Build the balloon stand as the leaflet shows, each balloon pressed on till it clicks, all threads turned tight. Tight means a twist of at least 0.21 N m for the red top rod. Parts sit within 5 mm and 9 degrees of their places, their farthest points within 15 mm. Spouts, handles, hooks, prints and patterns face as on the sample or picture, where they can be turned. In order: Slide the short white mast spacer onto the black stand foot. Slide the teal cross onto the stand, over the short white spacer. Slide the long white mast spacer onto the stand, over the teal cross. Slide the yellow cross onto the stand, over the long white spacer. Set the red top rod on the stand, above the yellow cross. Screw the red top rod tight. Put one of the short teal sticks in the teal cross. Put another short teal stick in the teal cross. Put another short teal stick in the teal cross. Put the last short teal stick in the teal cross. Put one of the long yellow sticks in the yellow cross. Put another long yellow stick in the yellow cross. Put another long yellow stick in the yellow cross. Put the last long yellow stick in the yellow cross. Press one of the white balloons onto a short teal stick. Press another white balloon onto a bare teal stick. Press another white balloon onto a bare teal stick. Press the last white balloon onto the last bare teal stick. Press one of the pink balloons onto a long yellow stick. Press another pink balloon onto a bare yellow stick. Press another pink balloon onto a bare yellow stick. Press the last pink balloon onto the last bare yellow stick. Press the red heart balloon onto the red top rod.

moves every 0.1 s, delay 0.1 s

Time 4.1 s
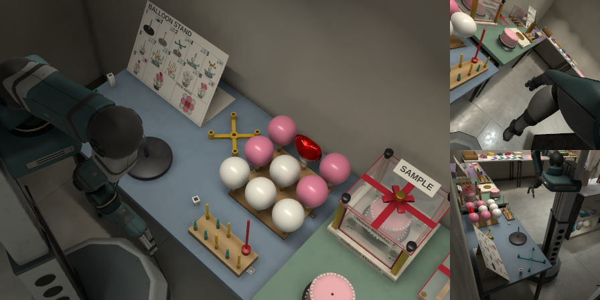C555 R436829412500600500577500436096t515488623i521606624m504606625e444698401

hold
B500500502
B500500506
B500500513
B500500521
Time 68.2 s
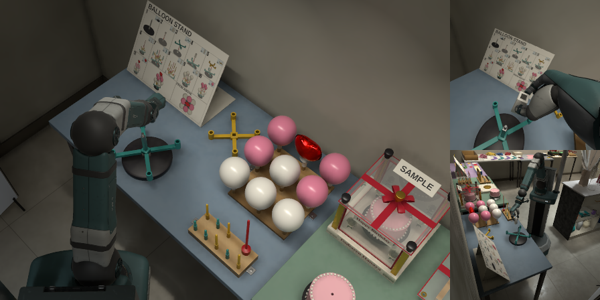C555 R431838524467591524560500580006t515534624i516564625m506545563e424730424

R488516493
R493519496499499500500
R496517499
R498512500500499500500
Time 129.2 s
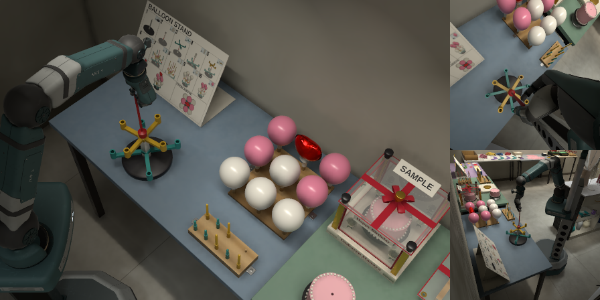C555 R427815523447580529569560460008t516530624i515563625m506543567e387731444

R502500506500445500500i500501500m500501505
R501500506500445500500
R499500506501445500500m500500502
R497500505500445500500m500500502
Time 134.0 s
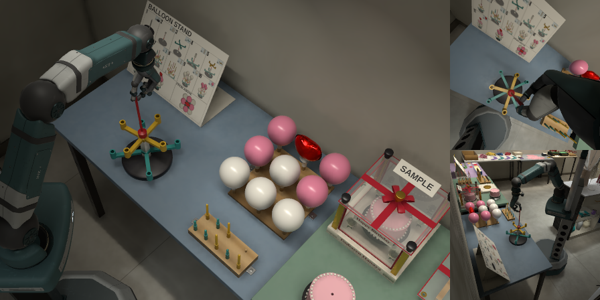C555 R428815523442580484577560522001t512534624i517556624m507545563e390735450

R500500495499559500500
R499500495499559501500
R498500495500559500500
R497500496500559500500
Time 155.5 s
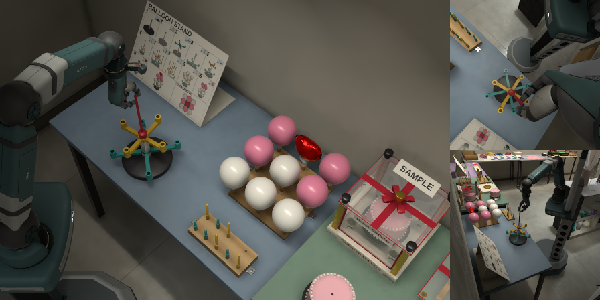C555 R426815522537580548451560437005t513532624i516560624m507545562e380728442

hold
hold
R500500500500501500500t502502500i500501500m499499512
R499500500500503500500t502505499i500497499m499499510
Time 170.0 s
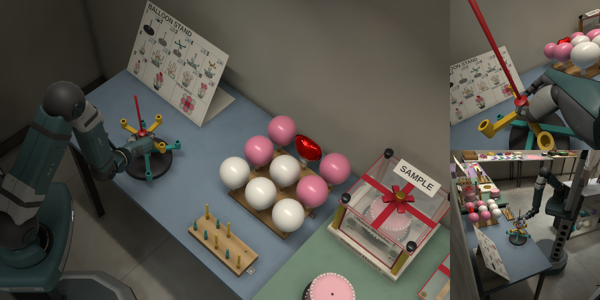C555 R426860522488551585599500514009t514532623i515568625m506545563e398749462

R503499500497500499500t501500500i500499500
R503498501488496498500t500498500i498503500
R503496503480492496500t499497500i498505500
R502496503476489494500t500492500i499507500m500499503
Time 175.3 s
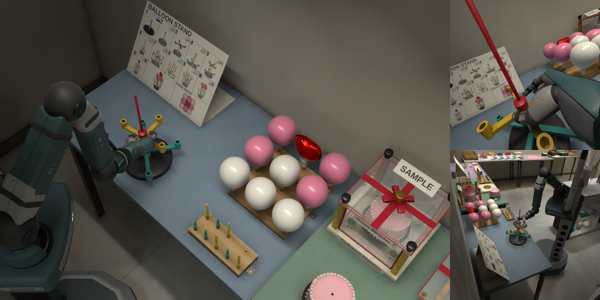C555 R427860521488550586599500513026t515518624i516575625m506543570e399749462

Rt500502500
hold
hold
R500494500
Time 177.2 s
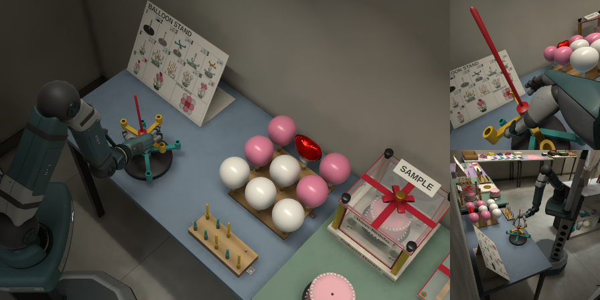C555 R427855521488550586599500513096t515488623i521605624m504598626e397745459

hold
R500497499t500511502i500484502m500488500
R501492498499500500500t500517501i500484501m500489499
R504489493497500499500t500515501i500487500m500489499
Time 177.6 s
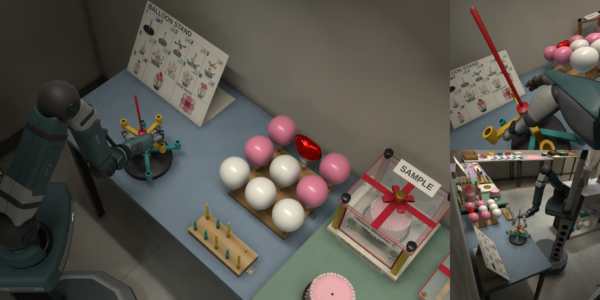C555 R427854521488550586599500513088t515494624i521596626m504598626e396743457

R508488486494501497500t500511500i500490500m500488500
R514491478491501495500t500512500i500488500m500488500
R519497470487502494500t500513500i500488500m500488500
R523502465485502494500t500511500i500488500m500488500
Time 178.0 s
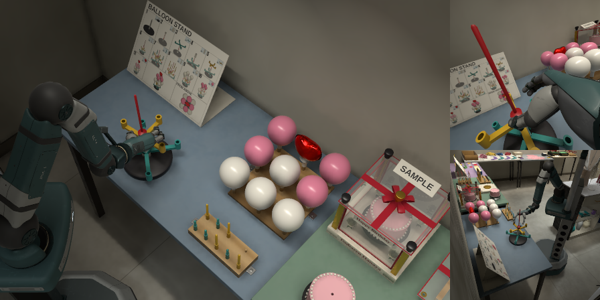C555 R431850514493559580599496512056t515511625i521581626m504584625e395736449

R524505462483502494500t500509500i500488500m500488500
R526506461483501495500t500509500i500495500m500488500
R526506460483501496500t500509500i500494500m500495500
R527506459482501497500t500504500m500495500
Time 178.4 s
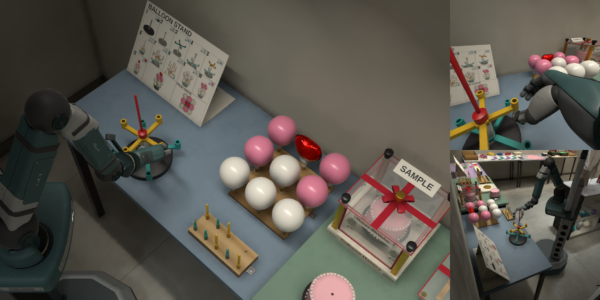C555 R442853497499577563599491512031t515523625i521569626m504569625e396732439

R528506458482500497500t500500499i500499500m500499500
R529506457482500498500t501508498i500494498m500496499
R529507457482499500500t500501500i500499500m500499500
R529508457483499501500t501507499i500495499m500498500
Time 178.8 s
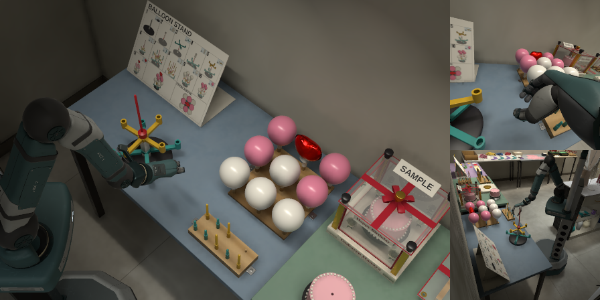C555 R453857479502591541599492514021t515529624i521564625m504566625e399730431

R529510456484498501500t501513497i500492498m500496499
R529513457484498502500t500498500i500502500m500501500
R528518460486497503500
R523523466488497503500m500502501
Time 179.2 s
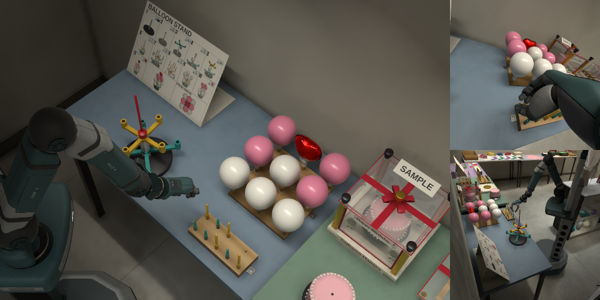C555 R465862461498598519598498519014t516534623i521562624m504564625e405733426

R517527474492498502500
R510528483495499501500
R505528491
R502527496499500500500
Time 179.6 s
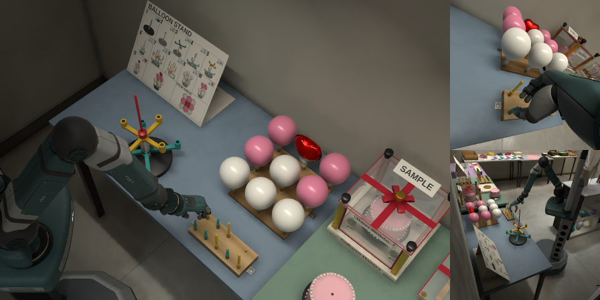C555 R471874451495600508598503521023t515528624i521565625m504566625e416740427

R501526498
R500522499
R500518500
R500512500
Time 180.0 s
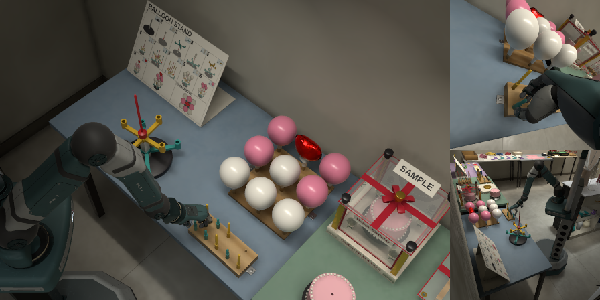C555 R471884451495600508598504521023t515528624i521565625m504566625e423747429

hold
hold
hold
R499500501t500503501i500497501m500495500
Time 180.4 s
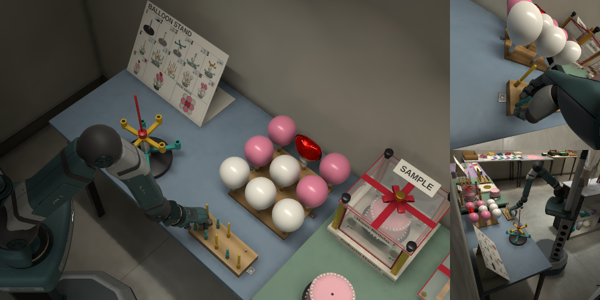C555 R471886451495600508598504521023t515528624i521565625m504566625e424748429

hold
R499500501t500504500i500495500m500495500
Rt500505500i500493500m500494500
Rt500505500i500493500m500495500
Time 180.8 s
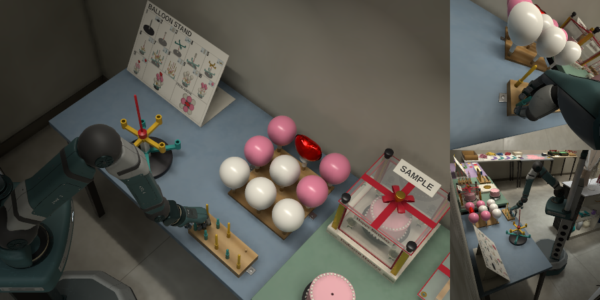C555 R471886451495600508598504521013t515532624i521560626m504559626e424748429

Rt500505500i500494500m500494500
Rt500505500i500493500m500494500
Rt500501499i500497499m500499499
Rt500505498i500495498m500499498
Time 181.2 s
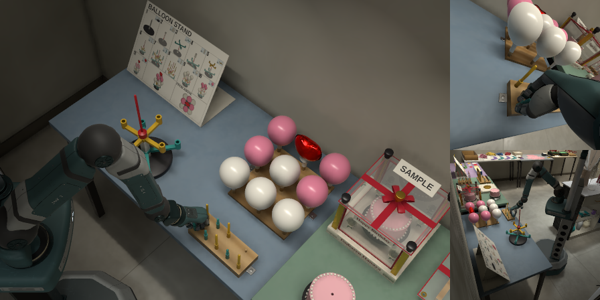C555 R471886451495600508598503521005t515535625i521555627m504555626e424748429

Rt500510497i500494497m500498498
Rt501512497i500495497m500497499
Rt501512496i499496497
Rt501507498i499500499
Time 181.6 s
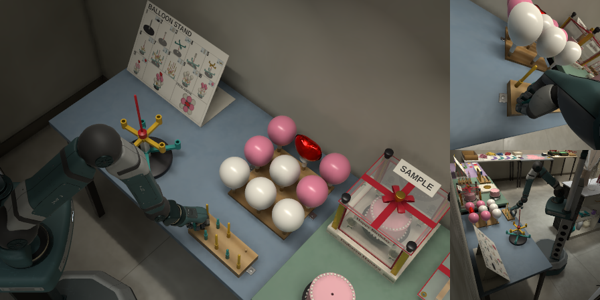C555 R471886451495600508598504521001t515537624i521551626m503556626e424748429

Ri499499498m501496498
Rt501505499i500497498
Ri500496498
hold
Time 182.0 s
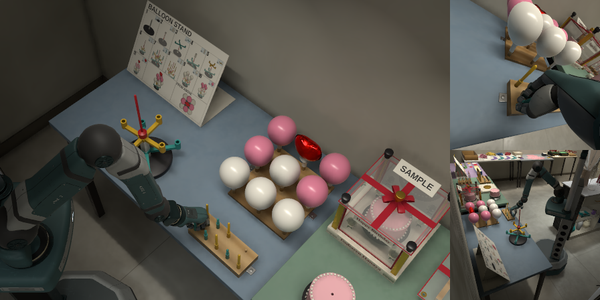C555 R471886451495600508598504521002t515537624i521553625m504556626e424748429

hold
Rt501506498
hold
R499500501500499500500m500495498
hold
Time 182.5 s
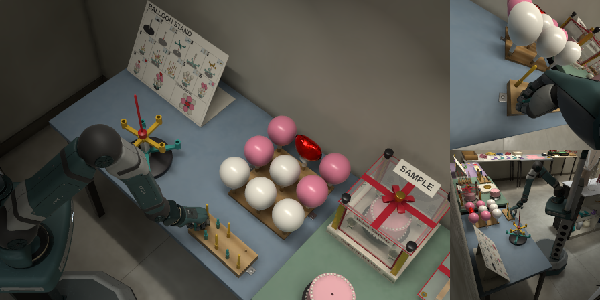C555 R471886451495600508598504521002t516538624i522553625m504556626e424748429

R499500501500500501500t500506498
Ri499495498m501495497
R500499500500500500500
R500496500t500507497
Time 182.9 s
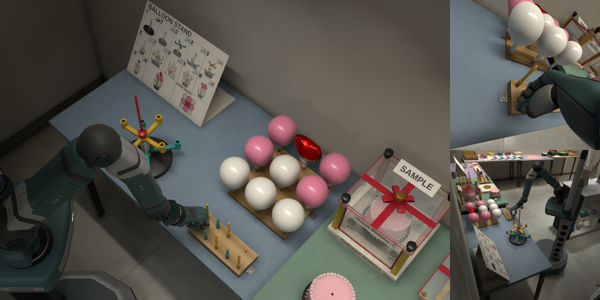C555 R471886451494600507598504522002t516538624i521553625m503556625e424748429

R499491500m501495498
R499485501
R500480501t500508498
R498474502
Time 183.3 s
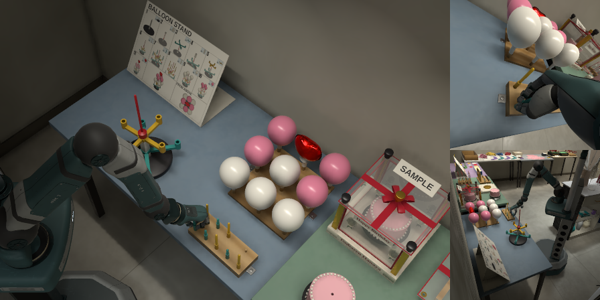C555 R471882451494600507597504522002t516538623i521553625m504556625e420744428

R495467505500498500500
R488462511500496500500m500494497
R480460519500493500500
R473462525499490500500
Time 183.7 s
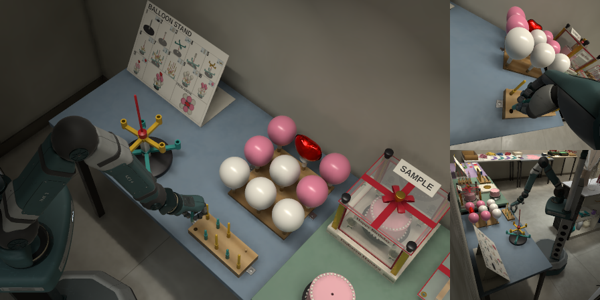C555 R467867454495600507597503526001t516538624i521553625m504556625e406733426

R468467530499488500500
R465472534499487500500
R462477536500486500500
R460480538500485500500
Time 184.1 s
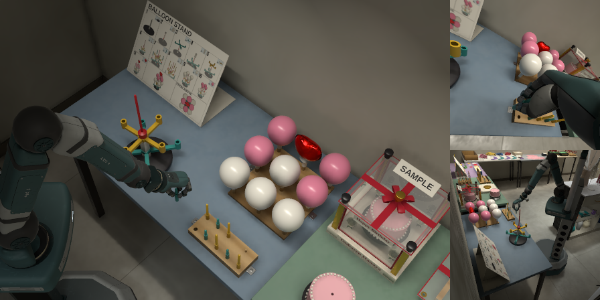C555 R454853467494600505590503543001t516538624i521553625m503556625e390725425

R459483538500484500500
R459485539499484500500
R459486540500484500500
R458487541500483500500
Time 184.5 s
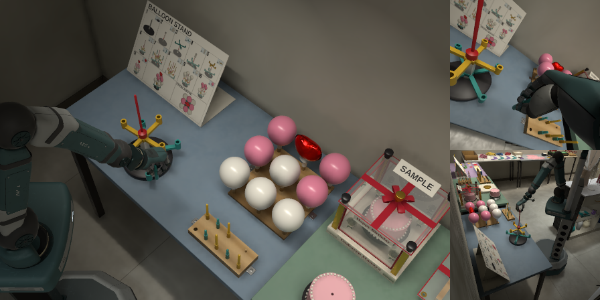C555 R437846482494600502578503562001t516538624i521553625m503556625e380722424

R456490540500483500500
R456493540500483499500
R456497541500483499500
R456502541500484500500
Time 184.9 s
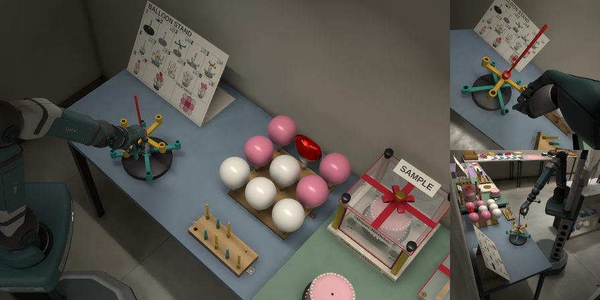C555 R418842500496600500558503581001t516538624i521553625m503556625e375722426

R456508539500485500500
R461515535500486500500
R467523529500489500500
R475531522501492500500
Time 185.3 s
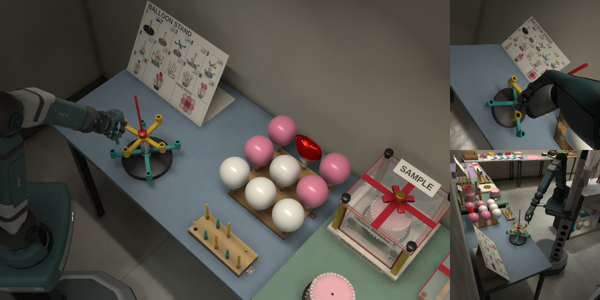C555 R404846512497600498543503590001t516538624i521553625m503556625e375725437

R483537514501495500500
R490534508501497500500
R495525504
R498514501m501493497
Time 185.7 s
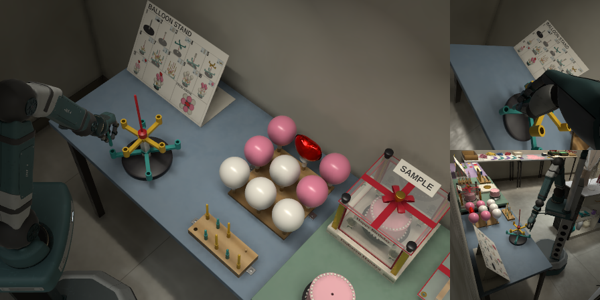C555 R399860517497600498537503593001t516538624i521553625m503556625e378731449

R499506500
hold
hold
hold
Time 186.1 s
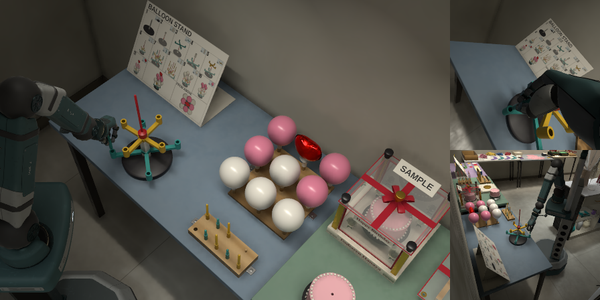C555 R398863518497600499537502593001t516538624i521553625m504555625e378732451

R500504500
R501508500
R501508501
R500506500
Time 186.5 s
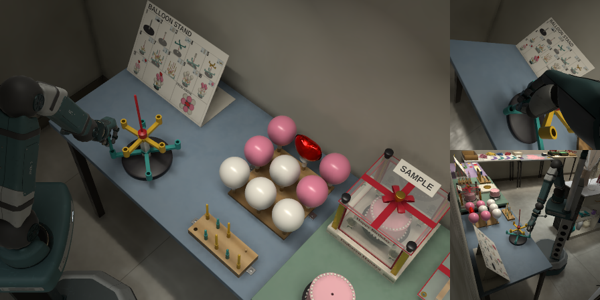C555 R398865518497600499537502593001t516538624i521553625m504555625e379734453

R500506499
R500506500
R500505500
R500504500
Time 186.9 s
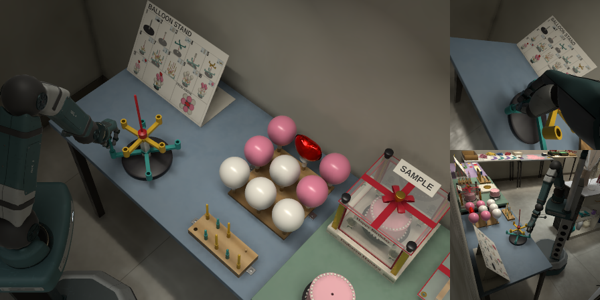C555 R398868518497600499537502593001t516538624i521553625m504555625e380735455

R500503499
hold
R500502500499500500500
hold
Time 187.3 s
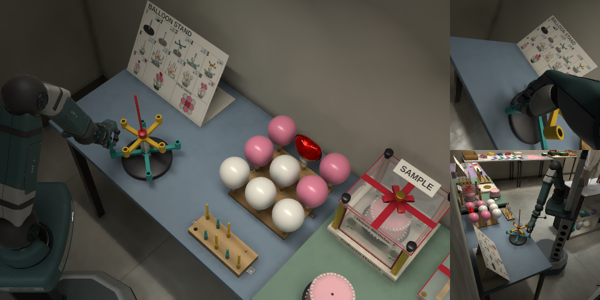C555 R398868518497600499537502593001t516538624i521553625m504555625e380735455

hold
R500504499t500510496m501493496
R500507499t500514495i499493498m501491496
R499508500i499492497
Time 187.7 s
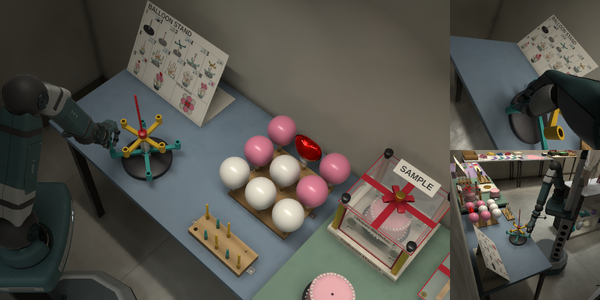C555 R399869518497600498537502593001t516538624i521553625m504555625e380736456

R499509500m501491495
R499510499
R499510499
R499510499m501492496
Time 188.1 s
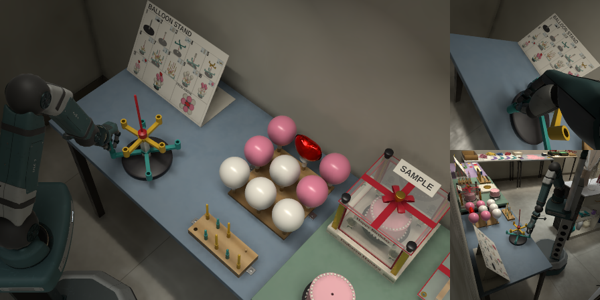C555 R398872518497600499536502593000t516538624i521552625m504555625e381738458

R499510500
R499510500
R499510499
R499508499
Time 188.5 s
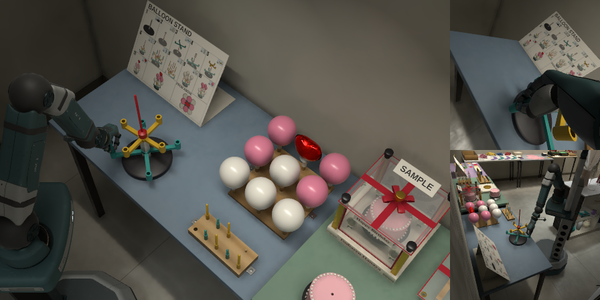C555 R398875518497600499536502593001t516538624i521552625m504555625e382740460

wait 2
R499504499t500507498i500497499m500496498
R499503499t500501500i500500501m500500501
R499502499t500498500i500502500m500502500
R499500500t500496500i500504500m500504500
R499496500t500491500i500512500m500509500
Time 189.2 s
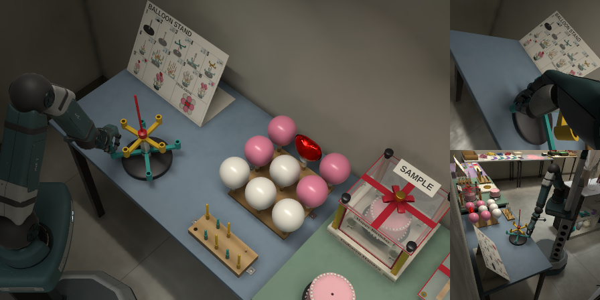C555 R398875518497600498536503593004t516536624i521553625m504557625e382740460

R500489500i500515500m500510500
R500480499t500495500i500511500m500506500
R500474500i500504500
R500478500i500499500m500499500
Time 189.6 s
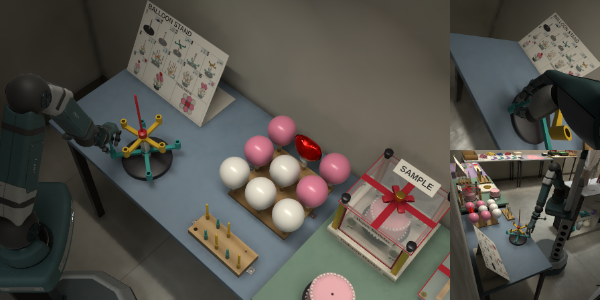C555 R398869518497600498536503593023t515528624i521567625m504567625e380735454

R500485500
R500493500
hold
hold
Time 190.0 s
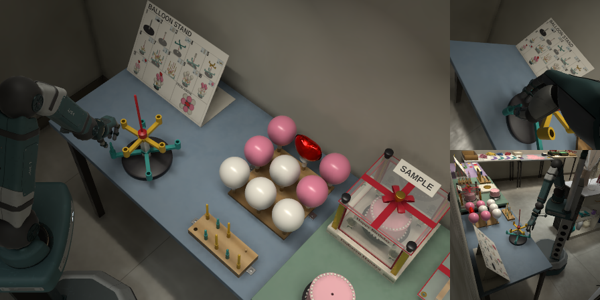C555 R398863518497600498536503593022t516528624i521565625m504566625e379733451

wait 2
R500493499
R501486499
R505480495500502500500
R511478490500503500500
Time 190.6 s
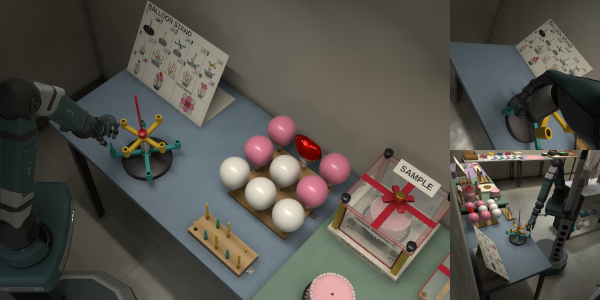C555 R399859518497600498537503593022t516528624i521565625m504566625e377730447

R520480481500506499500
R529485474500508499500
R535492468499510499500
R539498464499511499500
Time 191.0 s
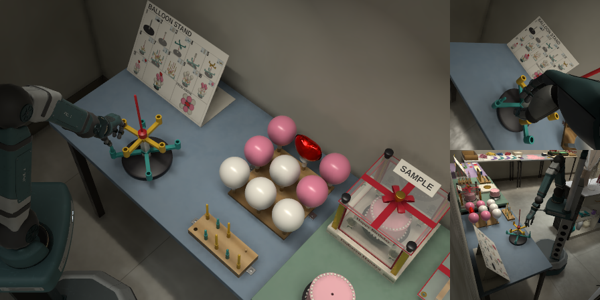C555 R408852509498600499546502589022t516528624i521565625m504566625e378726437

R542503462499512499500
R543505461499513499500
R543505462499513499500
R543505461498513499500
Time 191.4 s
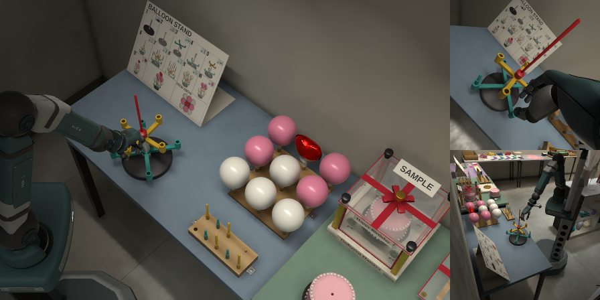C555 R425853493498600498561503579022t516528624i521565625m504566625e383725432

R543506460498513498500
R543506460499513498500
R543505460499513498500
R543505460498512499500
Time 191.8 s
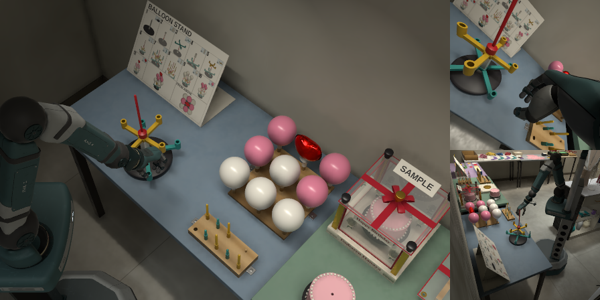C555 R442855478499600497575503566022t516528624i521565625m504566625e389726428

R543506460498512499500
R543506460498512499500
R543505460499512499500
R542505460499511499500
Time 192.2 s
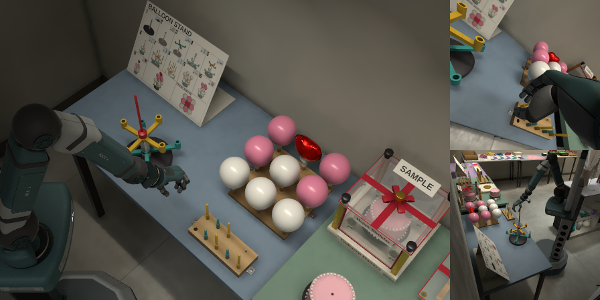C555 R459857462499600495586504551022t516528624i521565625m504566625e398728425

R542505460498510499500
R543506459498510499500
R542507459498510499500
R541508460499509499500
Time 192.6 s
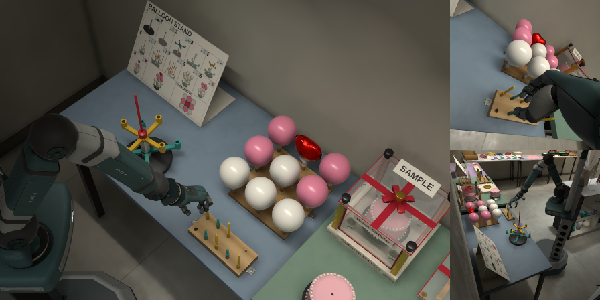C555 R476860446499600493593504538022t516528624i521565625m504566625e407732421

R540512462499508499500
R537518465498507499500
R529523472499505499500
R521527479499504499500
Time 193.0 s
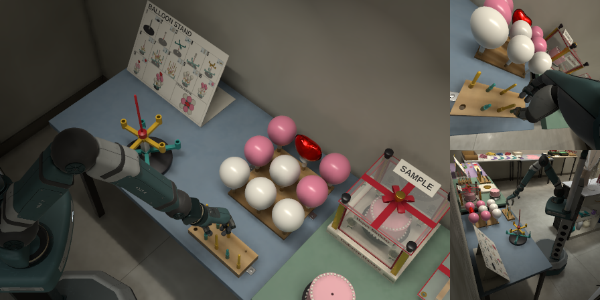C555 R492866431498600491596504527022t516528624i521565625m504566625e418740416

R512528488
R505529494
R501528498
R500526499
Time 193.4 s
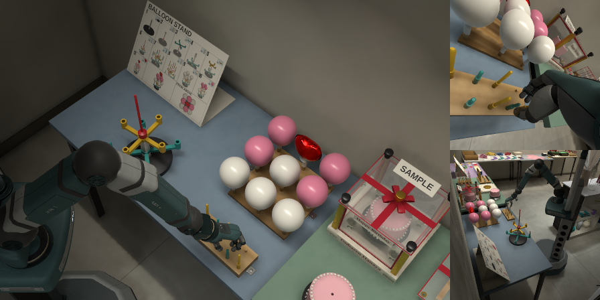C555 R496878427498600491597504524022t516528624i521565625m504566625e427749416

R500522500
R500516500
R500508500
hold
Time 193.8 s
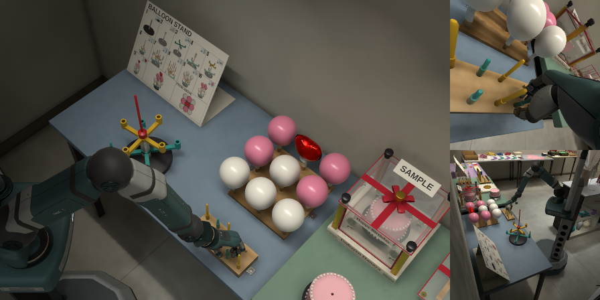C555 R496886427499600491597504524022t516528624i521565625m504566625e431754416

hold
R500500500
Rt500504500i500497500m500495500
hold
Ri500497500m500495500
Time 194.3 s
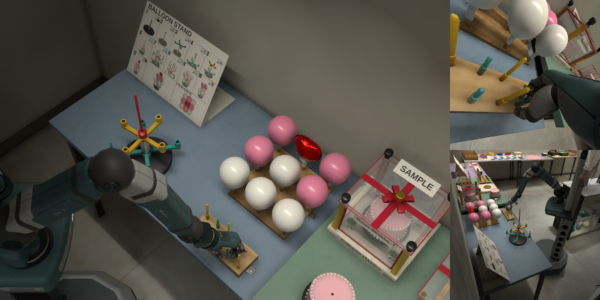C555 R496886427499600491597503524017t516531624i521563625m504562625e431754416

Rt499503500i500497500m500495500
Rt499503500i500497500m500495500
Rt500503500i500497500m500495500
Rt500503500i500496500m500495500
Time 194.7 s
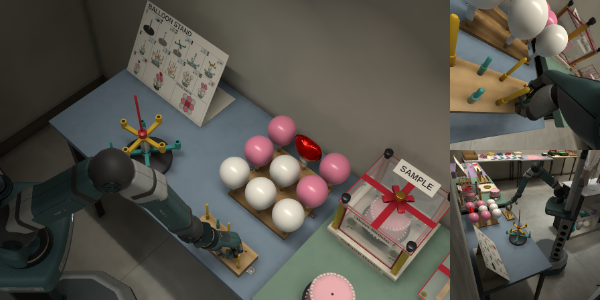C555 R496886427499600491597503524009t515534624i521560625m504556625e431754416

Rt500503500m500495500
Rt500502500i500496500m500499500
Rt500499500i500499500m500499499
Rt500504499i499499499m501498499
